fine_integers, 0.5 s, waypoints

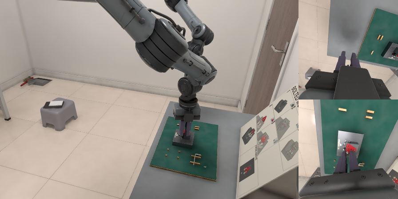R 371 -50 71, 0 0 -100, 96 27 0, 12. L 362 202 122, 0 0 -100, 0 -100 0, 20. Base. Camera 380 -804 629, -18 85 -49, 97 22 3
37132,-4963,7065,18878,25031,-9,1219,36164,20186,12201,31414,4,41,1966,0,0,0

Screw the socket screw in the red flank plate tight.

36931,-4943,7073,21403,22904,-12,19,36161,20166,12226,31411,4,38,1966,0,1,0
